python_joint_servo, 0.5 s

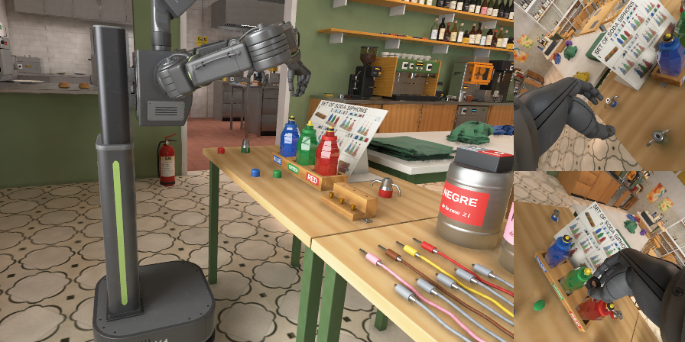R joints 118 57 -95 119 88 -70 42, 485 -161 1062, 0 0 -100, 92 39 0, 17, tips 13 24 105, 18 56 106, 3 53 106, -8 35 48, -18 35 43. L joints 119 69 -99 109 91 -70 25, 513 280 1062, 0 0 -100, -95 30 0, 50, tips 13 -8 105, 20 -70 105, 5 -71 105, -8 -34 55, -18 -33 50. Torso joints 637. Base. Camera -101 -1244 1123, 37 89 -28, 93 -37 5
right.servo_j([2.052, 0.995, -1.653, 2.068, 1.533, -1.227, 0.731])
right.gripper.move(0.017)
right.move_thumb(0.013, 0.024, 0.105)
right.move_index(0.018, 0.056, 0.106)
right.move_middle(0.003, 0.053, 0.106)
right.move_ring(-0.008, 0.035, 0.048)
right.move_little(-0.018, 0.035, 0.043)
left.servo_j([2.084, 1.199, -1.724, 1.900, 1.592, -1.227, 0.433])
left.gripper.move(0.050)
left.move_thumb(0.013, -0.008, 0.105)
left.move_index(0.020, -0.070, 0.105)
left.move_middle(0.005, -0.071, 0.105)
left.move_ring(-0.008, -0.034, 0.055)
left.move_little(-0.018, -0.033, 0.050)
torso.move(0.637)
base.move(0.000, 0.000, 0.000)

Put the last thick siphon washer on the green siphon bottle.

right.servo_j([2.057, 0.997, -1.650, 2.079, 1.533, -1.232, 0.739])
right.gripper.move(0.002)
right.move_thumb(0.014, 0.033, 0.103)
right.move_index(0.018, 0.052, 0.105)
right.move_middle(0.003, 0.049, 0.105)
left.servo_j([2.088, 1.209, -1.722, 1.909, 1.592, -1.230, 0.434])
left.move_thumb(0.012, -0.009, 0.105)
left.move_index(0.020, -0.071, 0.105)
left.move_middle(0.006, -0.070, 0.106)
left.move_little(-0.017, -0.032, 0.049)
base.move(0.071, -0.071, 0.029)
